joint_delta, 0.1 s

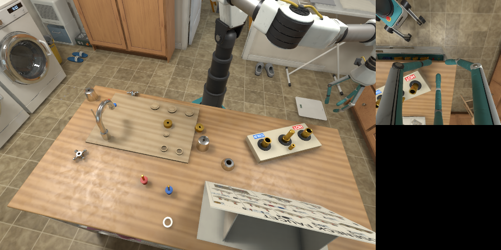R joints 86 4 -94 75 86 -85 56, 614 112 117, 0 0 -100, 96 27 0, 42, tips 0 -27 199, 24 14 199, -24 14 199. Torso joints 427. Base. Camera 699 -757 698, -47 36 -81, 55 83 5

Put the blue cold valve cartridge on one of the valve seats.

R500596504612494496517499t500500500i500500500m500500500 B500500500
